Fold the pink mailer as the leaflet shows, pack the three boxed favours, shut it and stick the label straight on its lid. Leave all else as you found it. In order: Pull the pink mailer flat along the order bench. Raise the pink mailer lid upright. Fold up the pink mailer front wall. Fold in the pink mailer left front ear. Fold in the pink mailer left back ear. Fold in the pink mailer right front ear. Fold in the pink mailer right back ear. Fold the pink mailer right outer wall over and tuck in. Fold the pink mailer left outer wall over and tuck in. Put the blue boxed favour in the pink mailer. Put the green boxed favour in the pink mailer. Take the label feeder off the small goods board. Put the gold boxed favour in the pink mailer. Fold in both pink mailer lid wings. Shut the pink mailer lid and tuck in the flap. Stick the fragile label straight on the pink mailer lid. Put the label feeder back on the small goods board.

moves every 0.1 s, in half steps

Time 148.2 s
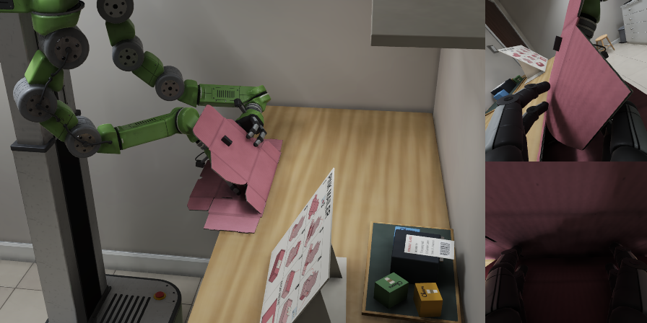C529 R497760703571569488517500598126t518424646i518575646m482573647r482426647e383712678 L496748733481520404418551527049t518533647i518467647m482464647r482533647e435715781

Ri500491504 L501504499m500510498
Lm500510498
Rt503508503 Lm500510498
Lm500511498
Ri500490504
Rt503508503 Lm500511498
Lm500512498
Rt503509503
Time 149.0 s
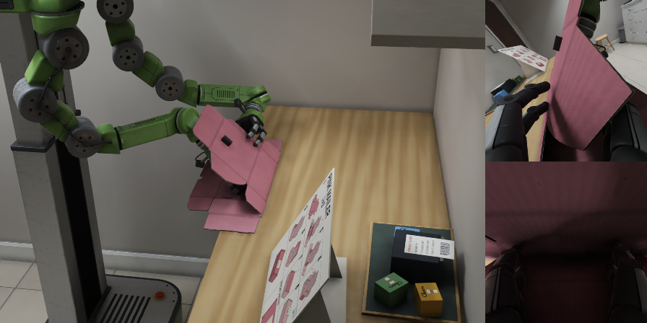C529 R497760703571569488517500599126t518425646i518575647m482573647r482426647e383712678 L496748733481520404418551527049t518533647i518467647m482465647r482533647e435715781

Ri500489503 Lm500513498
hold
hold
Rt503510503 Lm500513498
hold
Ri500488504
Rt503510504
Ri500487504 Lm500513497
Rt503511504
hold
Lm500514497
hold
Ri500486505
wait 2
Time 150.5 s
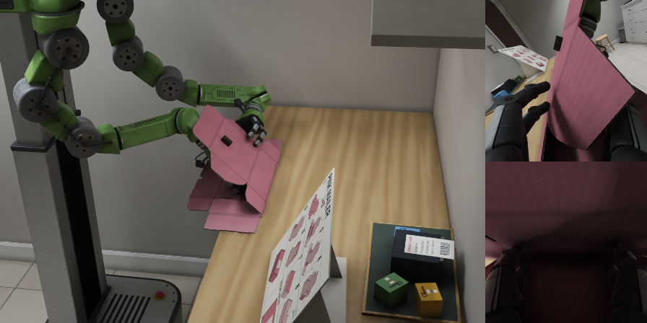C529 R497760703571569487517500598126t518425646i518575646m482573647r482426647e383712678 L496748733481520404418551527049t518533647i518467647m482467647r482533647e435715781

hold
Ri500485505
hold
Lm500514497
hold
Rt503512504
Ri500484505
hold
Lm500515497
hold
hold
Ri500483505
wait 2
L501502499500500506500
Ri500483505 L510490496499496517500
L519476493499492528500
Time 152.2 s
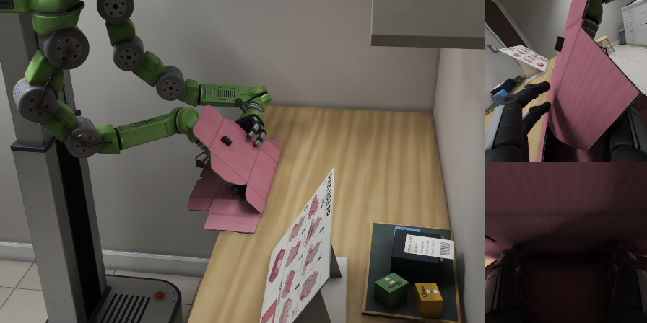C529 R497760703571569488517500598126t518425646i518575646m482573647r482426647e383712678 L496747732481519404416548526049t518533647i518467647m482470646r482533647e436715781

R500524494503500509500 L526466489498490535500m500512497
R500524494504500513500t503513504i500483505 L532462487496490539500m500507498
R502526493505500523500 L537458487496490539500m500503499
R504526493506500533500 L540460487496488539500m500500499
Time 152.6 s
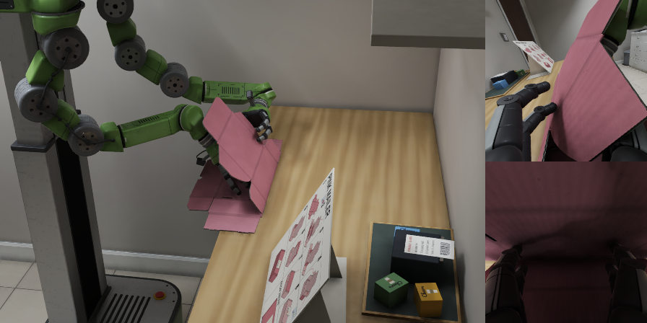C529 R497760703565575489517500598126t518424646i518574646m482573647r482426647e386711680 L502739731483512402405524519049t518533647i518467647m482478644r482533647e440712781

R503528494507500537500i500483505 L543464487496488539500m500497501
R503528494507500537500 L548466487496488539500m500495501
R500528494509500538500 L553474486497486538500m500494502
R500530494509502538500 L554482485499484537500m500494501
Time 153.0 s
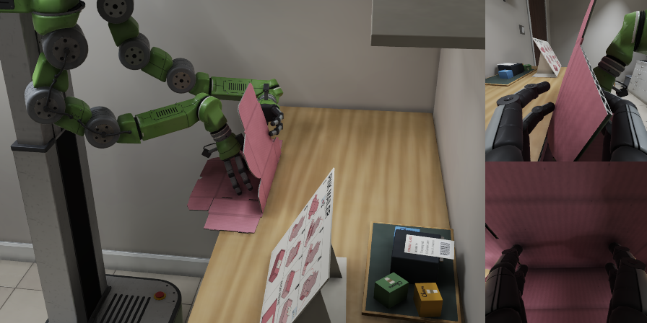C529 R499761703544590493517500599126t519425646i518574647m482573647r482426647e398706683 L512732728489505401401497510049t518533647i518467647m482473645r482533647e446708781

R499530496507502537500 L556488483498482535500m500494501
R499530496507502537500 L556492486499482534500
R497530494507502537500 L548498501501486524500
R496528496507502537500 L538500517500492511500
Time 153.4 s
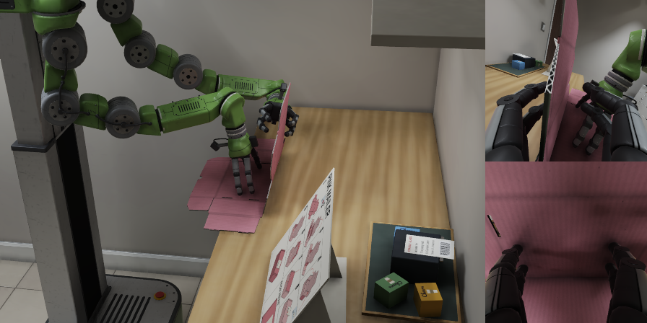C529 R500762703519598497517500599126t519425646i518574647m482573647r482426647e413700686 L524730726499503400403474500049t518533647i518467647m482468646r482533647e452704781

R494528497507502534500t502513503i500484505 L522502515
R493526496506502527500
R492524497504502516500
L496500498
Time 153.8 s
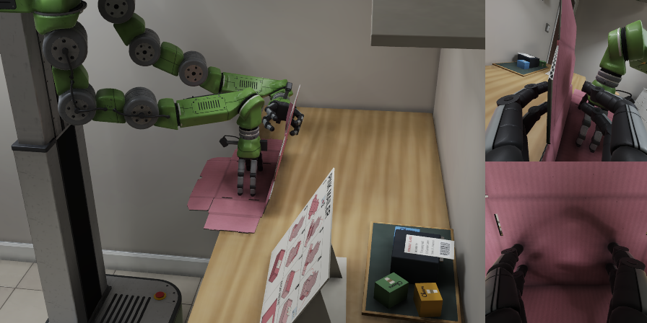C529 R501763702500600500517500599126t520427646i518573647m482574647r482426647e425694687 L527731728501503400404473499049t518533647i518467647m482468646r482533647e454703782

hold
Rt500511504i500486504
Ri500487504 L499500499501500501500
hold
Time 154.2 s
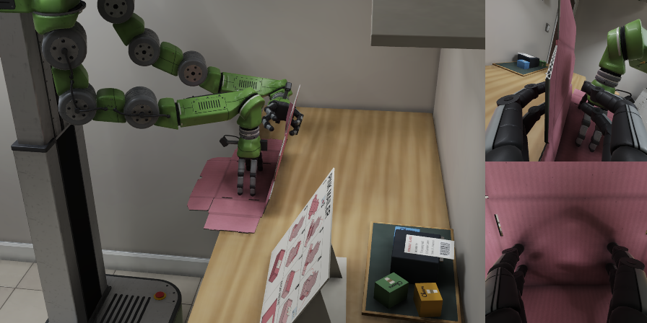C529 R501763702500600500517500598126t520427647i518572647m482574647r482426647e425694687 L527731728501503400404473498049t518533647i518467647m482468646r482533647e454703782

Rt499510503
Ri500488504
hold
R489522497t499509503i500489504r500501500
R489512497 L505500523
R489494497 L512500565
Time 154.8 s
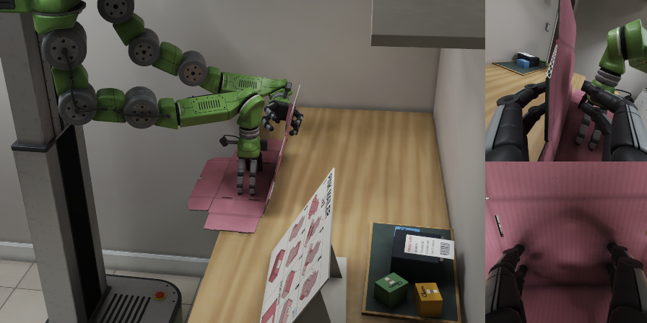C529 R500763702500600500518500598126t518428647i518572648m482574647r482426646e425694687 L527731730501503400404473498049t518533647i518467647m482468646r482533647e455702783

R492480486501502501500t500507503i500490503 L514500597500500497500
R498472469t500503501i500494501 L505502605500500494500
R503476445t500494498i500506498r500499500e501502477 L475510590500500486500
R507488420t500492497i500510496 L436524569501502472500
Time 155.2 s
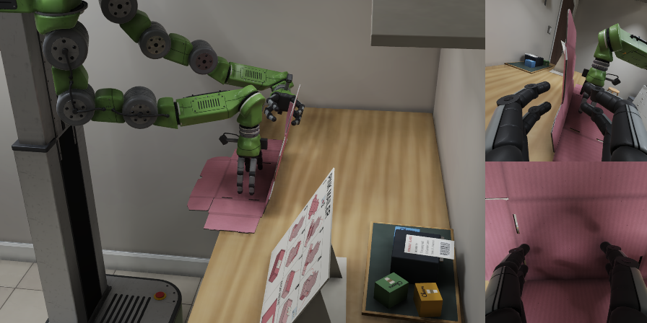C529 R501759696499600501519499598115t518433649i518564650m482574647r482426647e424694684 L528732750501503400403477498049t518533647i518467647m482468646r482533647e460697793

R505502424i500510497 L409534552500502462500
R501514455t500496499i500506498 L404536547500502459500
R499528487 L404536544500502459500
R499540501 L405536537497504459500e432540501
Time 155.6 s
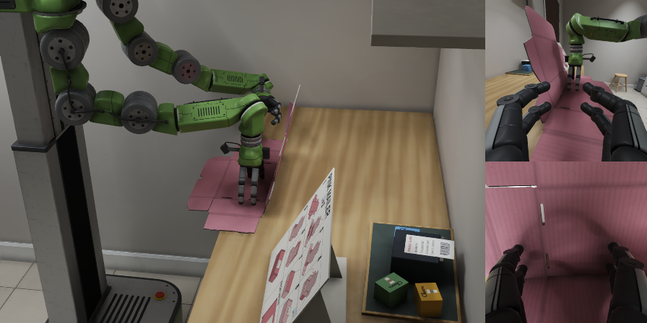C529 R502762686499600501519499598126t518426647i518573647m482574647r482426647e425695680 L510740761502503400400505498049t518533647i518467647m482468646r482533647e444707795

R499538501 L404534527497504459500
L403530514500504459500
R496524498t500502500r500502501 L415528503500502465500
Rt500503500r500503501 L435522498499502470500
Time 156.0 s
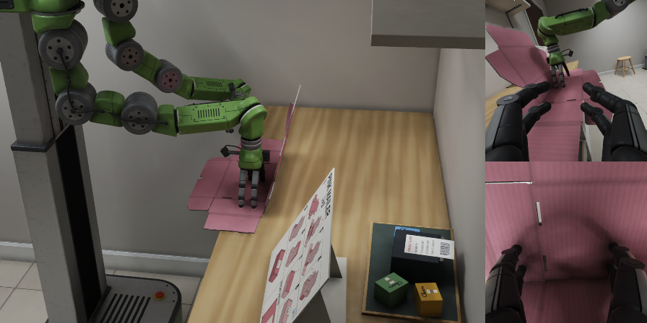C529 R502763686500600501519499598126t519424646i518574647m482574647r482424646e426696681 L492745766501502400405530500049t518533647i518467647m482468646r482533647e429714792

L446518498498504474500
Rt499504501r500504501e497510500 L449518498499504479500e509428516
L452542493501502483500e498482507
Rt499504502r500504502 L461570487499502487500
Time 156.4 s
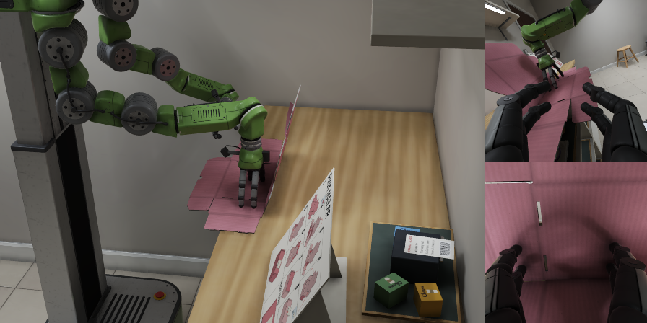C529 R502763686500600501519499598126t519424645i518575646m482575646r482424645e426697681 L479751765501502400412548500049t518533647i518467647m482468646r482533647e428703794

Re497502500 L471588478499502493500e501524501
R497524500501500501500t499505503 L483586467
Ri500499500r500505502 L486560442
L487524419
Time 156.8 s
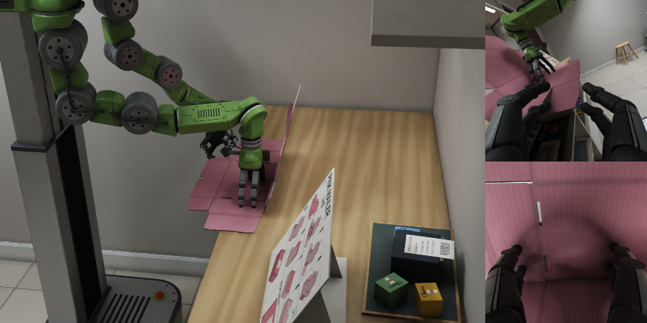C529 R502763686500600500519500598126t519425646i518574646m482574646r482425646e426696681 L474767759500500400414551500049t518533647i518467647m482468646r482533647e429711793

Rm500499501r500505502 L490496405
Rt499506502 L499480408
Rr500506503 L504470431
Rt499506502m500498501 L506464456501498501500
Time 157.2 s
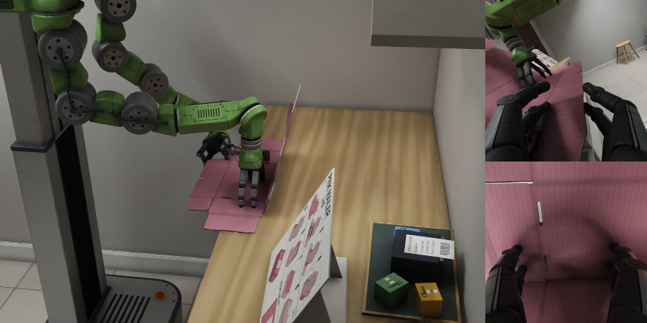C529 R502763686500600500519500598126t518425646i518575646m482575646r482425646e426696681 L472764741499501400414551501049t518533647i518467647m482467646r482533647e419713783

Ri500498501 L506464480503498503500
L503468492503498503500
Rm500497501 L506470497503498503500
Rt499506502 L506470497503498503500
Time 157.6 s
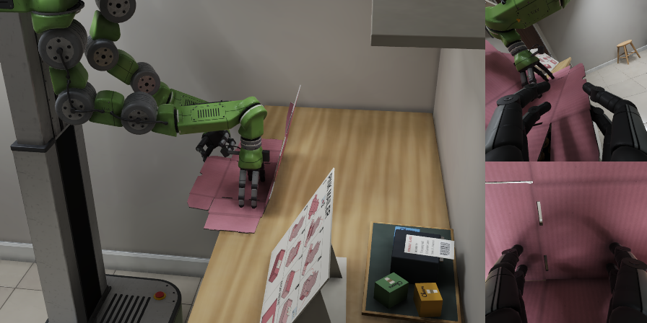C529 R502763686500600500519500598126t518425646i518575646m482575646r482425647e426696681 L473758739501504400413549501049t518533647i518467647m482467646r482534647e414711780

Rr500506502 L510468496504498504500r500498499
Ri500498502 L511468495504496504500
Rt499507502i500497502 L514470495504496502500r500495499
Rm500496502 L514472495504494502500
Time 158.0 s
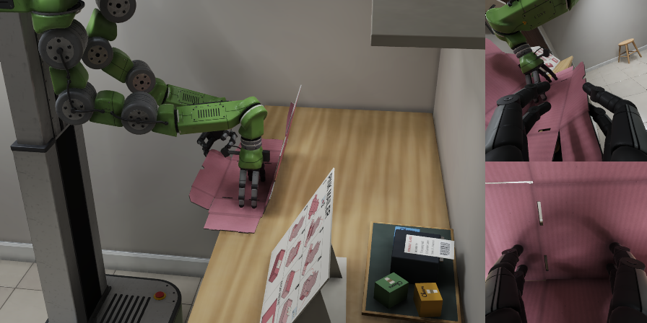C529 R502763686500600500519500598126t518426646i518575647m482575646r482426647e426696681 L474752738503508400412547501049t518533647i518467647m482467646r482536647e410708779

L520472495504494502500r500494499
L520474495504494502500r500493499
Ri500496501 L521476494504492502500r500492499
L526478492503492500500r500491499
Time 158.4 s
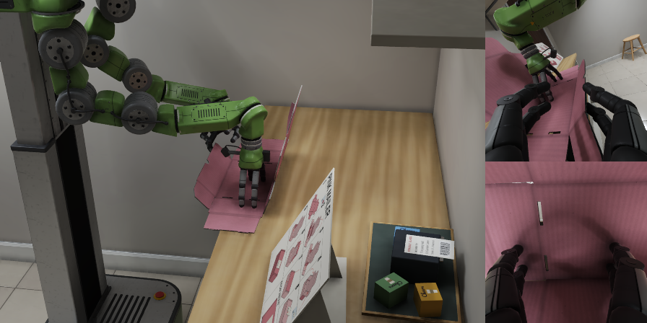C529 R502763686500600500520500598126t518426646i518575646m482575647r482426647e426696681 L478746737507511401412547499049t518533647i518467647m482467646r482536647e408706778

Rm500495501 L529482492503494500500r500490499
Rt499507503i500496502r500506502 L530482494503494500500
L530486491504494502500r500489499
Ri500495502r500507502 L530490491504494502500
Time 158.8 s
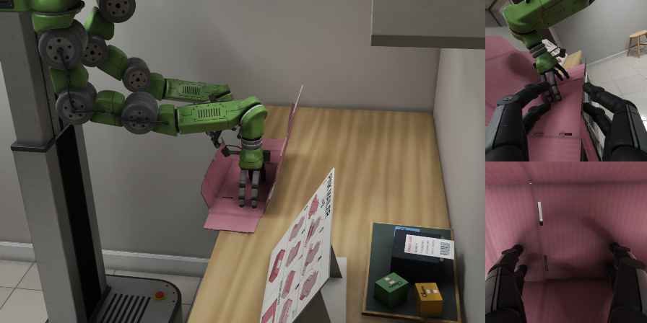C529 R502763686500600500520500598126t518426646i518575646m482574646r482426647e426696681 L484743736511514402412547496049t518533647i518467647m482467646r482535647e409705778

L533492491504494502500r500489499
L533496491504494502500
L533500491504494502500
Rm500495503 L533504491504494502500
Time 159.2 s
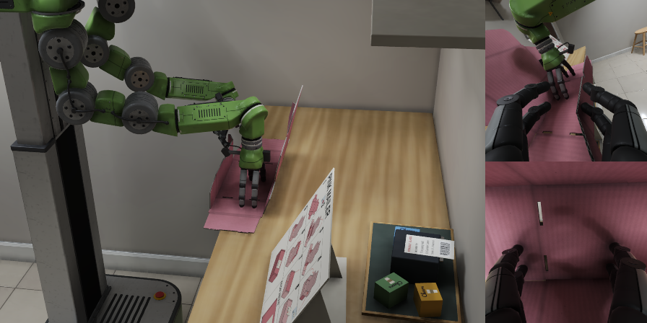C529 R502763686500600500520500598126t518426647i518575646m482574646r482426646e426696681 L490742735515517403411546494049t518533647i518467647m482467646r482532647e411705778

L533506494506492503500
Ri500494502 L531508492507492502500
L521506494
hold
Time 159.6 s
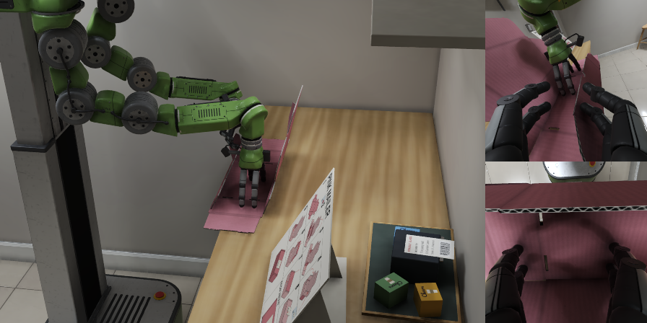C529 R502763686500600500520500598126t518426647i518574646m482575647r482426646e426696681 L496743734519520404411545492049t518533647i518467647m482467646r482531647e413706778

Rm500494502
Lr500493498
L503504500r500494498
L511508498503498500500
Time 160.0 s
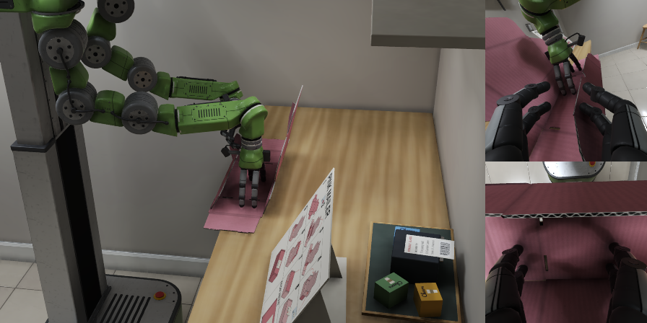C529 R502763686500600500520500598126t518426647i518574646m482574647r482426646e426696681 L496743734519521404411545492049t518533647i518467647m482467646r482530646e413706778

Rt500508503 L521514494503494500500r500496499
Rm500494502 L524518494504494502500
Ri500494503 L523516495504494502500
Rr500506503 L513512496r500497500
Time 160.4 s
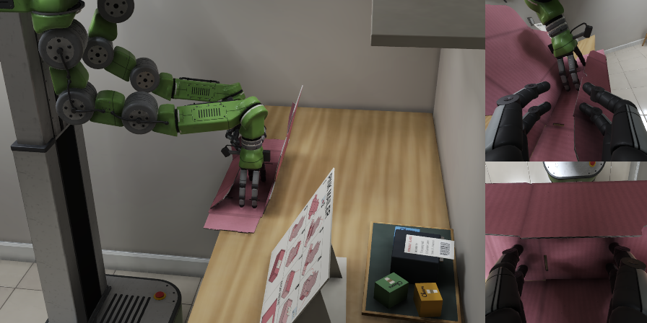C529 R502763686500600500520500598126t519426647i518574647m482574646r482426646e426696681 L500746733522523405411544490049t518533647i518467647m482467646r482530646e415706778

Rt499508502 L506506497501498499500r500497500
L503504497r500498500
Rt499508502
Lr500498500
Ri500494502 Lr500499500
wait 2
Rr500506502 Lr500500501
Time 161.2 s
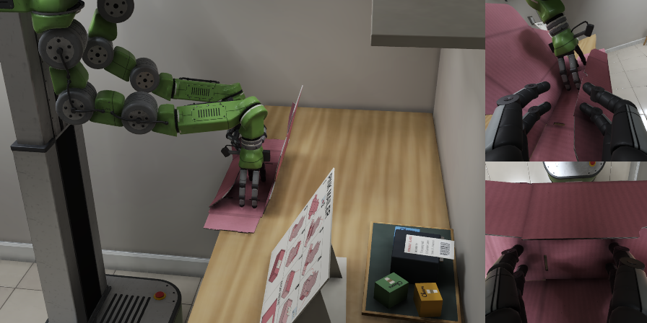C529 R502763686501600500520500598126t518426646i518574647m482574647r482426647e426696681 L501746733523523405411544489049t518533647i518467647m482467646r482531646e415706778

Ri500493502
hold
Rt499508503 Lr500500501
Lr500501500
Rr500506502
hold
Lr500501501
hold
Lr500502501
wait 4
Lr500503500
hold
hold
Lr500503501
hold
hold
Ri500494503m500495502
L497504497r500503501
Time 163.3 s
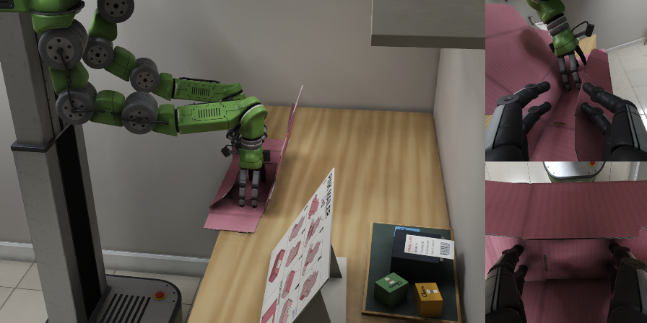C529 R502763686500600500520500598126t518426646i518574647m482574647r482426647e426696681 L501746733523523406411544489049t518533647i518467647m482467646r482532646e415706778

L487496498499504499500
L474488502496508498500
Rr500505502 L466486505493508498500
Ri500493502 L463488505493508498500
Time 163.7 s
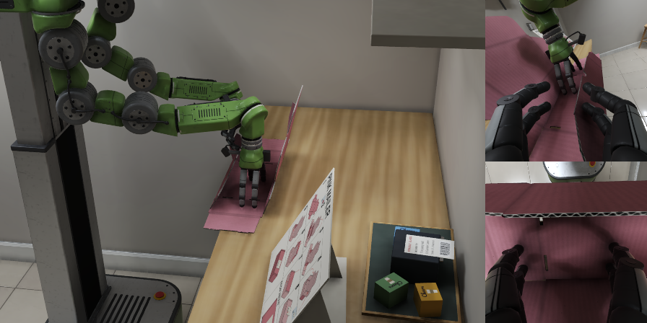C529 R502763686500600500520500598126t518426647i518574647m482574647r482426647e426696681 L495743734519520404411545491049t518533647i518467647m482467646r482535647e413706778

Rt500507503 L462492506494510497500r500499500
L460496507494510497500
L459502506494508497500
L459506506493508498500r500498499
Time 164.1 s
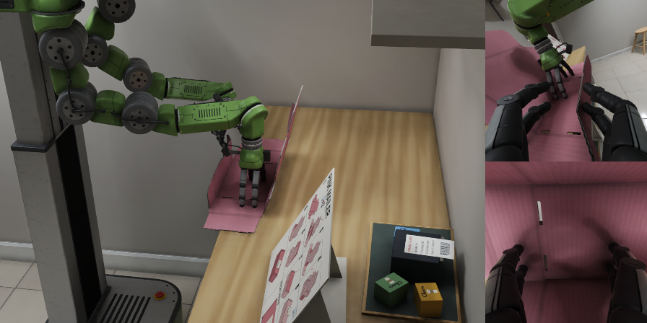C529 R502763686500600500520500598126t519426647i518574647m482574647r482426647e426696681 L487742736514516402412547495049t518533647i518467647m482467646r482534647e409706778

L459510506493508498500
L462512506
L474508502
L490504498
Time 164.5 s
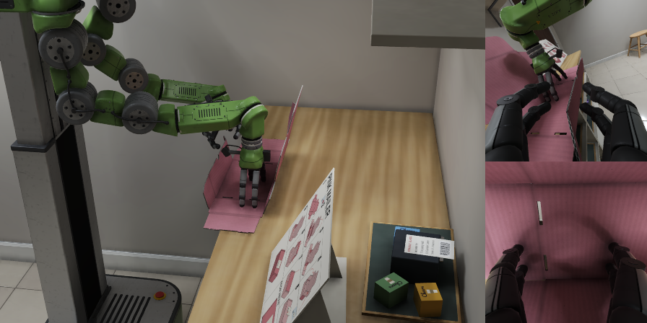C529 R502763686500600500520500598126t519426647i518574647m482574647r482426647e426696681 L480744737512513402412547496049t518533647i518467647m482467646r482533646e405706777

hold
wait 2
Rt499507502
Rt499506502 L501500499
Le500506500
